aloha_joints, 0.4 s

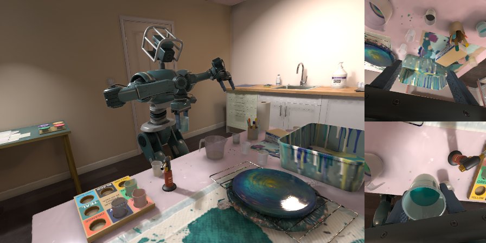R joints 84 68 -77 121 -88 98 51, 380 -284 272, 0 0 -100, 4 -100 0, 55. L joints 108 73 -82 132 89 -83 46, 408 246 389, 49 -13 -86, 26 97 0, 87. Torso joints 424. Base. Camera 925 -1009 539, -58 77 -26, 81 58 -7
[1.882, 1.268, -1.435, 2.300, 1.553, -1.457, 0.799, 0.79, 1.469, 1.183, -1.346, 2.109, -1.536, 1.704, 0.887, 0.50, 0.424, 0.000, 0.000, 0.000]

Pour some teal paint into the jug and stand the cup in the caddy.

[1.872, 1.274, -1.442, 2.308, 1.540, -1.445, 0.800, 0.79, 1.407, 0.885, -1.402, 2.063, -1.643, 1.652, 0.683, 0.44, 0.429, 0.000, 0.000, 0.000]
